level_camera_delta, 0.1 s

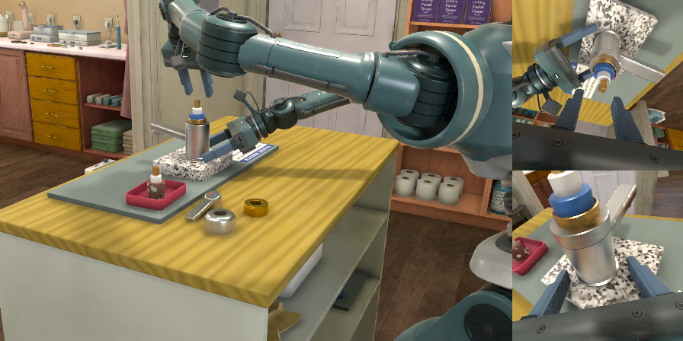R -108 386 1260, -88 43 -17, -19 0 98, 81. L -123 237 1250, 16 88 44, -94 0 34, 40. Base. Camera 442, 1 32 95, 100 -3 0

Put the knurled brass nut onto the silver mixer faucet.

R501512498501499497500 L509492483493467501506 B500500500
